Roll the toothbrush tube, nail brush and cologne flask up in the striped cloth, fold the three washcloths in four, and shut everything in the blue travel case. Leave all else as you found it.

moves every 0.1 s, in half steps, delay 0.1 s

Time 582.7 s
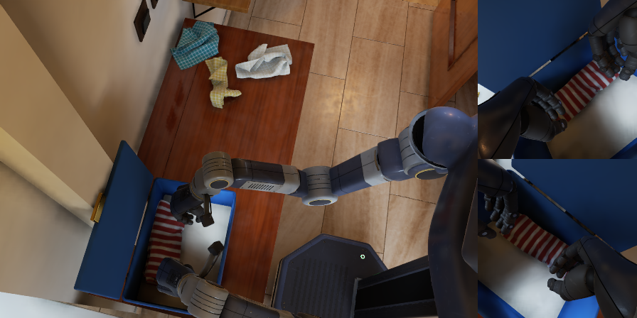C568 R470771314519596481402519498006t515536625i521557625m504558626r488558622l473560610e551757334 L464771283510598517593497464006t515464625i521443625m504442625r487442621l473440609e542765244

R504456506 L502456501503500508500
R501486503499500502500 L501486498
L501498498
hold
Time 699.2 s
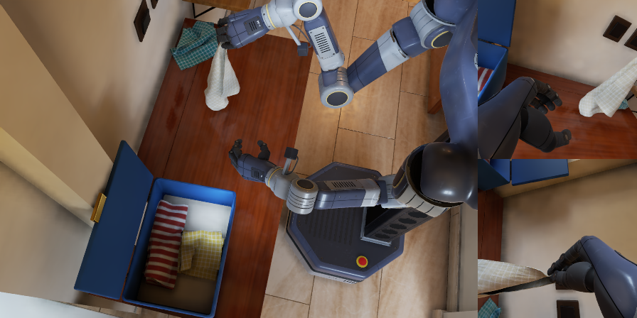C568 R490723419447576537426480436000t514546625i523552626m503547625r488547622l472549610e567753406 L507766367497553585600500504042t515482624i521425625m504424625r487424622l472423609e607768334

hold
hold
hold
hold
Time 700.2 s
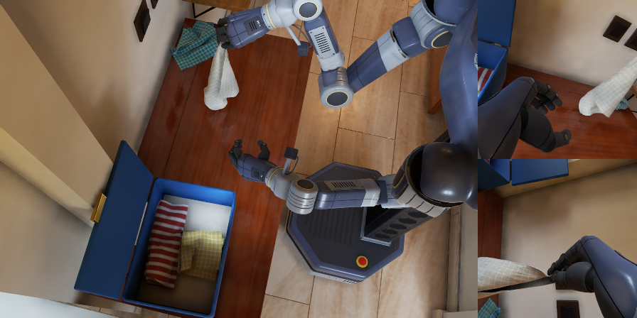C568 R490723419447576537426480436000t514546625i523552626m503547625r488547622l472549610e567753406 L507766367497553585600500504042t515482624i521425625m504424625r487424622l472423609e607768334

R503500497505490513500
R505500498506488516500
R504500500506486516500
R504500500505486518500
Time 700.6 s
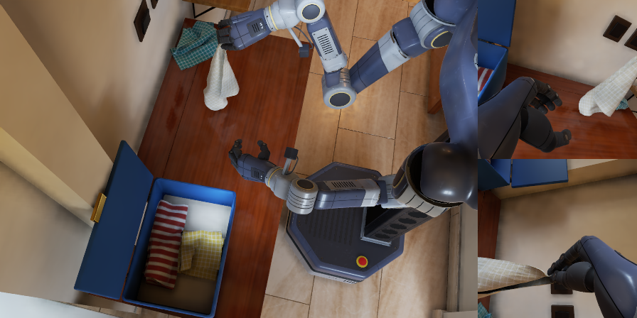C568 R490723419439571536432477430000t514546625i523552626m503547625r488547622l472549610e571757407 L507766367497553585600500504042t515482624i521425625m504424625r487424622l472423609e607768334

R504500500505488518500
R505500498506488516500
R503500497506488516500
R503500499505486518500
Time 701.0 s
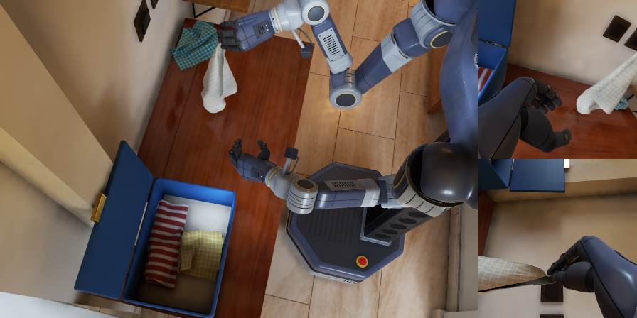C568 R490723418427561532443472423000t514546625i523552626m503547625r488547622l472549610e577761409 L507766367497553585600500504042t515482624i521425625m504424625r487424622l472423609e607768334

R504500500505486518500
R504500500508488517500
R503500499508488517500
R503502499506486516500
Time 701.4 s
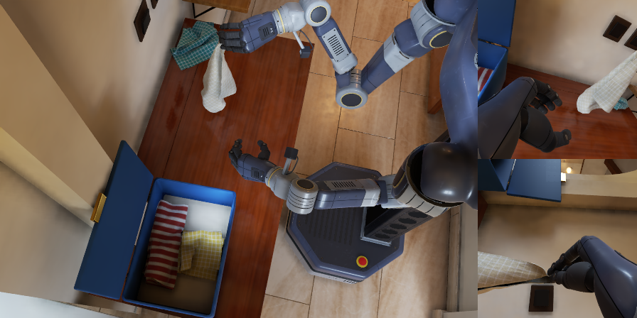C568 R490722418417549527454470416000t514546625i523552626m503547625r488547622l472549610e583765411 L507766367497553585600500504042t515482624i521425625m504424625r487424622l472423609e607768334

R503502499506486516500
R503500499506488516500
R503500499506488516500
R503500499505486518500
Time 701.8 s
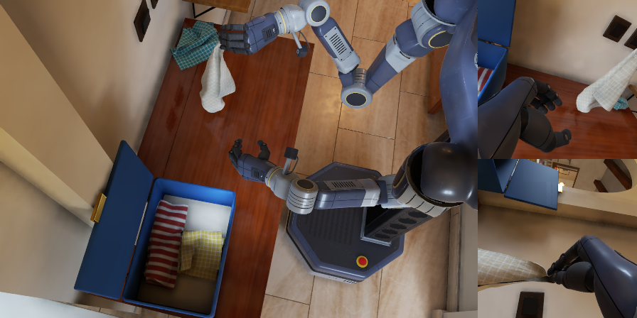C568 R489722418409537521467469411000t514546625i523552626m503547625r488547622l472549610e588767413 L507766367497553585600500504042t515482624i521425625m504424625r487424622l472423609e607768334

R503502499505486518500
R503500499508488517500
R503500499507488514500
R503500499502492510500
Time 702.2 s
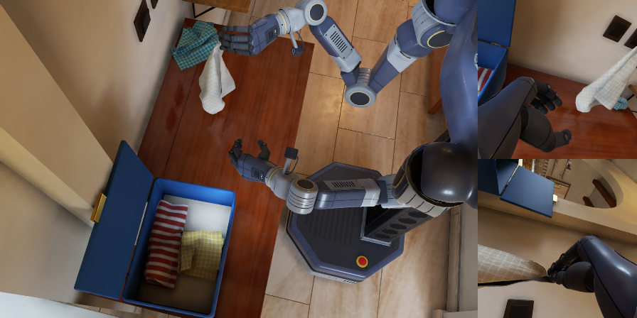C568 R489722417404524513480470407000t514546625i523552626m503547625r488547622l472549610e591768415 L507766367497553585600500504042t515482624i521425625m504424625r487424622l472423609e607768334

hold
hold
hold
hold
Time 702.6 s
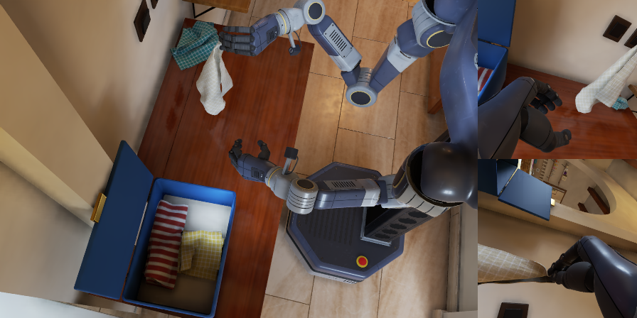C568 R489722417402520510485470406000t514546625i523552626m503547625r488547622l472549610e592769415 L507766367497553585600500504042t515482624i521425625m504424625r487424622l472423609e607768334

hold
hold
hold
hold
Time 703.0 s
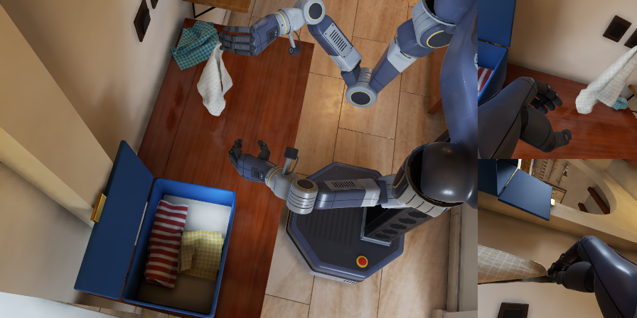C568 R489722417402520510484470406000t514546625i523552626m502547625r488547622l472549610e592769415 L507766367497553585600500504042t515482624i521425625m504424625r487424622l472423609e607768334

hold
hold
hold
hold
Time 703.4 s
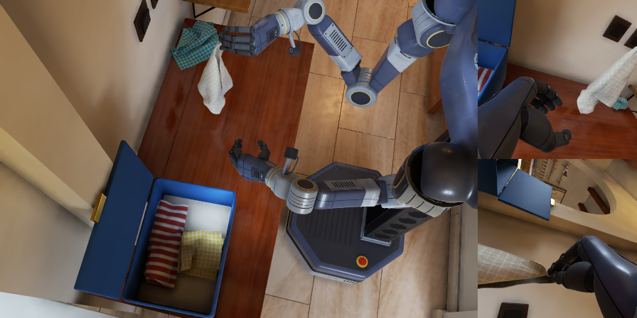C568 R489722417402520510484470406000t514546625i523552626m502547626r488547622l472549610e592769415 L507766367497553585600500504042t515482624i521425625m504424625r487424622l472423609e607768334

hold
hold
hold
hold
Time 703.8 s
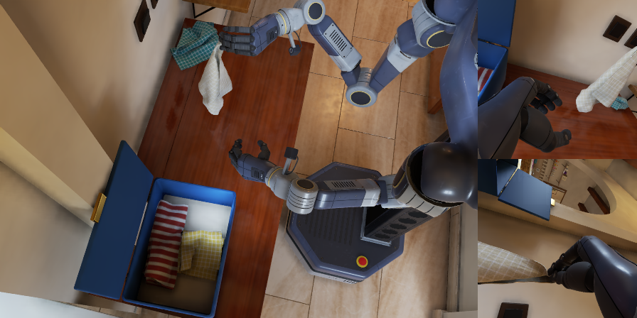C568 R489722417402520510484470406000t514546625i523552626m502547626r488547622l472549610e592769415 L507766367497553585600500504042t515482624i521425625m504424625r487424622l472423609e607768334

hold
hold
hold
hold
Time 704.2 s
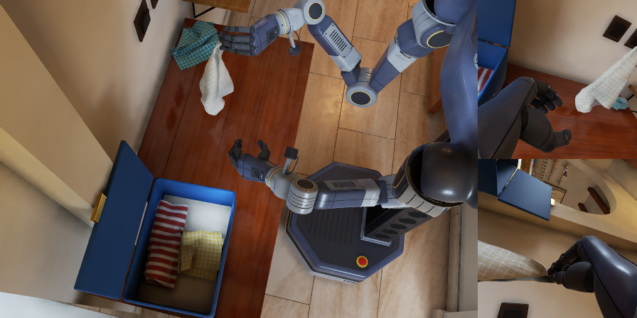C568 R489722417402520510484470406000t514546625i523552626m502547626r488547622l472549610e592769415 L507766367497553585600500504042t515482624i521425625m504424625r487424622l472423609e607768334

hold
hold
hold
hold
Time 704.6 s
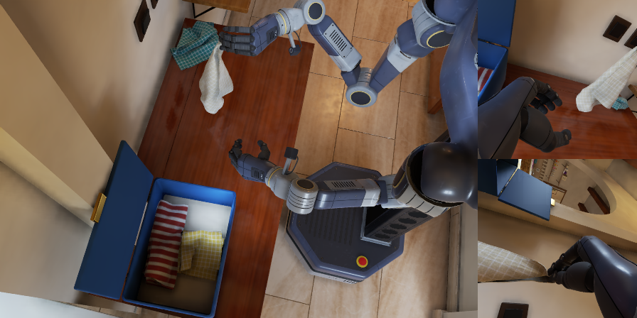C568 R489722417402520510484470406000t514546625i523552626m502547626r488547622l472549610e592769415 L507766367497553585600500504042t515482624i521425625m504424625r487424622l472423609e607768334

hold
hold
hold
hold
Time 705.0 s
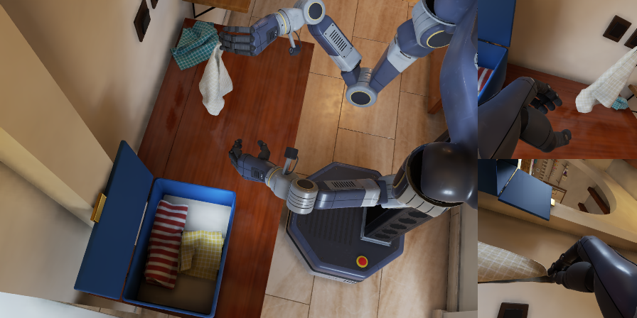C568 R489722417402520510484470406000t514546625i523552626m502547626r488547622l472549610e592769415 L507766367497553585600500504042t515482624i521425625m504424625r487424622l472423609e607768334

hold
hold
hold
hold
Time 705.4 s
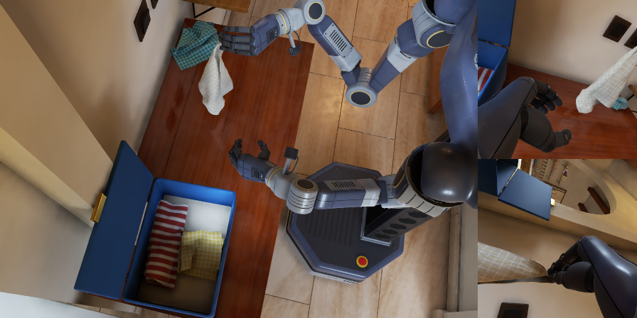C568 R489722417402520510484470406000t514546625i523552626m502547626r488547622l472549610e592769415 L507766367497553585600500504042t515482624i521425625m504424625r487424622l472423609e607768334

hold
hold
hold
hold
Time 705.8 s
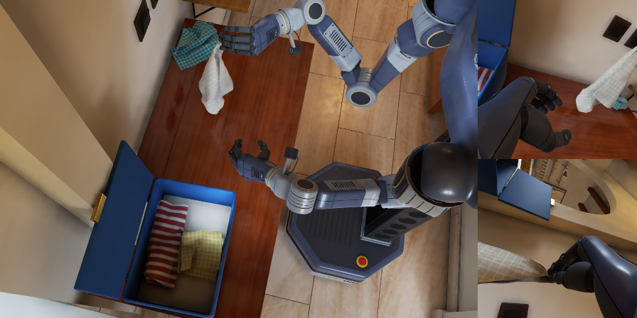C568 R489722417402520510484470406000t514546625i523552626m502547626r488547622l472549610e592769415 L507766367497553585600500504042t515482624i521425625m504424625r487424622l472423609e607768334

hold
hold
hold
hold
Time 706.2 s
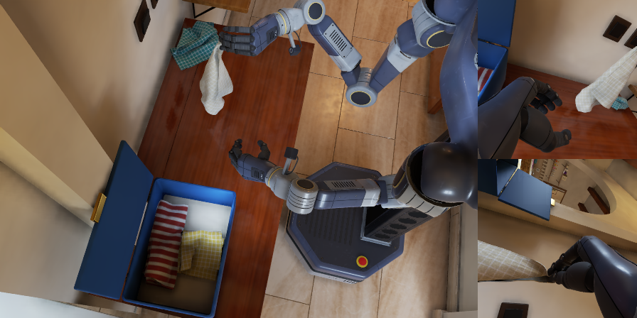C568 R489722417402520510484470406000t514546625i523552626m502547626r488547622l472549610e592769415 L507766367497553585600500504042t515482624i521425625m504424625r487424622l472423609e607768334

L487502514503502499500t500496500i500504500m500504500r500504500l500504500
L473506530504504500500t501492499m500502500
L467510533504506500500t500497500i500503500m500502500
R501498498 L467512533504506500500t500492499i500504500m500502500
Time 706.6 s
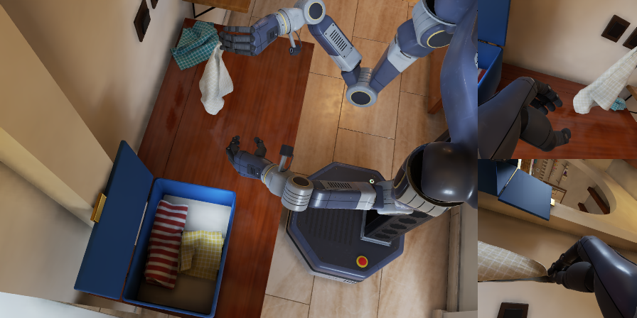C568 R489722417402520510484470406000t514546625i523552626m502547626r488547622l472549610e592769415 L504767370499552585600500502036t515478624i521428625m504427625r487427622l472425609e603770328

L470514532504504500500t501484496i499509498m500505499
L472512533504504500500t500498500i500502500m500501500
L471508535506504501500t500507501i500497500
L467506538506504501500
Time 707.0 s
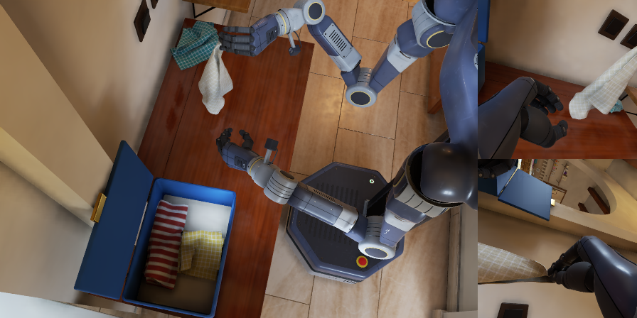C568 R489722417402520510484470406000t514546625i523552626m502547626r488547622l472549610e592769415 L497770378503549587600499497019t516466622i521435624m504430625r487428622l472426609e589771301

L467508538505504502500
L468508536505504502500
L469508534504504500500
L473508531504504500500
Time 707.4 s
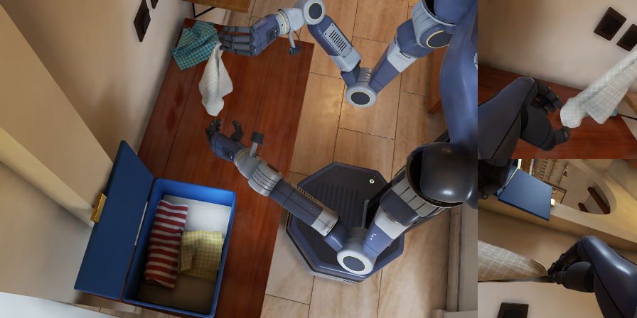C568 R489722417402520510484470406000t514546625i523552626m502547626r488547622l472549610e592769415 L489772386506546589600500493033t515477624i521429625m504429625r487428622l472426609e575767294

L485504519
hold
hold
hold
